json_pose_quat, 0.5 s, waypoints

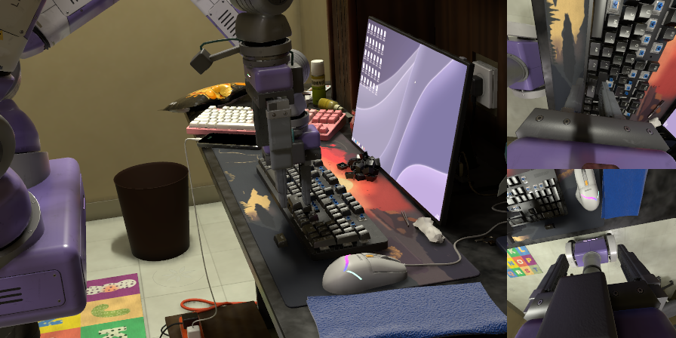R 429 -70 226, 0 0 -100, 0 -100 0, 94. L 505 167 48, 0 0 -100, 100 -6 0, 30. Camera 221 -1168 608, 15 93 -35, 98 -19 -8
{"right": {"position": [0.429, -0.070, 0.226], "rotation": [0.000, -1.000, 0.000, 0.000], "gripper": 0.094}, "left": {"position": [0.505, 0.167, 0.048], "rotation": [0.000, 0.727, 0.687, 0.003], "gripper": 0.030}}

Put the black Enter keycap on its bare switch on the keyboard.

{"left": {"gripper": 0.012}}
